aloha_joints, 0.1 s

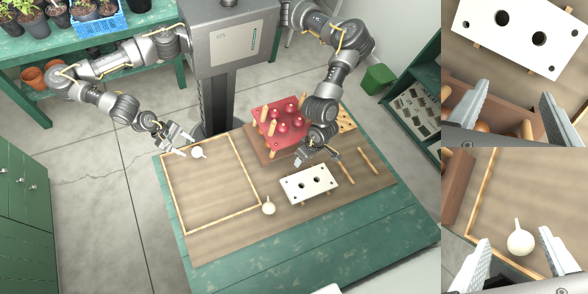R joints 83 85 -91 137 -45 2 -68, 385 -305 135, 29 58 -76, 54 -76 -37, 58. L joints 113 3 -129 75 -59 32 -2, 607 99 151, -1 0 -100, 25 -97 0, 62. Torso joints 779. Base. Camera 910 -359 1068, -45 17 -88, 36 93 0
[1.966, 0.044, -2.246, 1.308, -1.023, 0.550, -0.035, 0.56, 1.447, 1.480, -1.587, 2.397, -0.790, 0.041, -1.178, 0.52, 0.779, 0.000, 0.000, 0.000]

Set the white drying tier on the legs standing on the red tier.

[1.829, 0.007, -2.259, 1.079, -1.060, 0.534, -0.333, 0.56, 1.446, 1.482, -1.588, 2.397, -0.788, 0.043, -1.181, 0.52, 0.779, 0.000, 0.000, 0.000]
